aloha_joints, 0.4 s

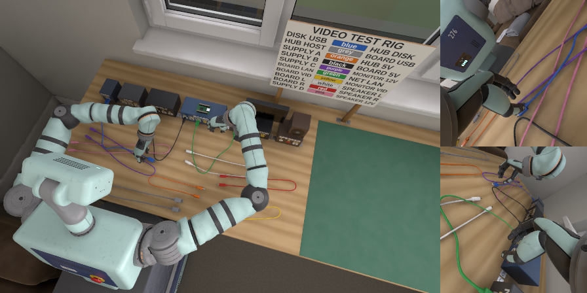R joints 83 72 -46 81 147 -96 -35, 606 -262 852, 6 0 -100, 0 100 0, 24, tips 13 22 104, 20 58 105, 6 57 105. L joints 110 33 -79 89 -95 122 27, 436 11 805, 0 0 -100, 98 -19 0, 18, tips 12 -24 104, 20 -54 105, 5 -54 105. Torso joints 91. Base. Camera 169 -403 1792, 36 11 -93, 26 -96 -1
[1.912, 0.581, -1.383, 1.553, -1.662, 2.136, 0.465, 0.22, 0.012, -0.024, 0.104, 0.020, -0.054, 0.105, 0.005, -0.054, 0.105, 1.441, 1.257, -0.809, 1.414, 2.559, -1.683, -0.607, 0.29, 0.013, 0.022, 0.104, 0.020, 0.058, 0.105, 0.006, 0.057, 0.105, 0.091, 0.000, 0.000, 0.000]

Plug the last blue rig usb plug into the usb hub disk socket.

[1.872, 0.578, -1.414, 1.536, -1.685, 2.101, 0.443, 0.12, 0.013, -0.027, 0.104, 0.020, -0.052, 0.106, 0.005, -0.051, 0.105, 1.441, 1.257, -0.809, 1.414, 2.560, -1.683, -0.607, 0.30, 0.013, 0.021, 0.104, 0.020, 0.058, 0.105, 0.005, 0.058, 0.105, 0.091, 0.000, 0.000, 0.000]
